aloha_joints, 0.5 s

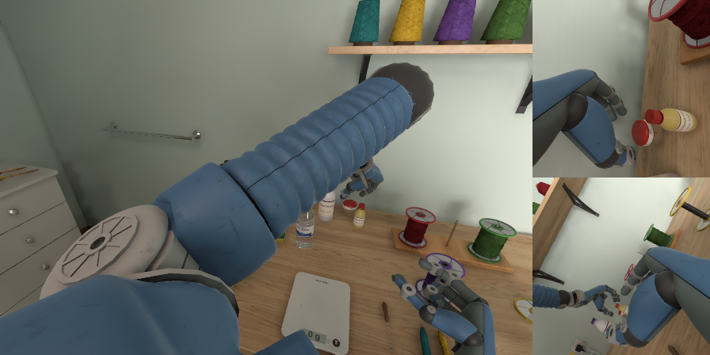R joints 68 9 66 90 -61 48 48, 602 313 159, -2 99 14, 100 2 0, 48, tips 27 24 198, 27 126 200, 11 70 120, -18 65 107. L joints 111 7 -39 71 -76 16 62, 824 746 112, 0 51 -86, -100 2 1, 73, tips 27 -26 198, 42 -124 200, 11 -124 199, -18 -65 107. Torso joints 224. Head 63 27. Camera 64 87 668, 40 79 -46, 89 -45 -1
[1.941, 0.130, -0.677, 1.246, -1.320, 0.272, 1.075, 0.47, 0.027, -0.026, 0.198, 0.042, -0.124, 0.200, 0.011, -0.124, 0.199, -0.018, -0.065, 0.107, 1.195, 0.163, 1.153, 1.567, -1.070, 0.838, 0.844, 0.31, 0.027, 0.024, 0.198, 0.027, 0.126, 0.200, 0.011, 0.070, 0.120, -0.018, 0.065, 0.107, 0.224, 1.102, 0.467]

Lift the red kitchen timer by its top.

[1.830, 0.122, -0.702, 1.207, -1.077, 0.304, 0.910, 0.47, 0.027, -0.026, 0.199, 0.041, -0.124, 0.199, 0.011, -0.124, 0.199, -0.018, -0.065, 0.107, 1.194, 0.164, 1.153, 1.566, -1.073, 0.839, 0.848, 0.32, 0.027, 0.023, 0.198, 0.027, 0.126, 0.200, 0.011, 0.070, 0.120, -0.018, 0.065, 0.106, 0.224, 1.102, 0.467]
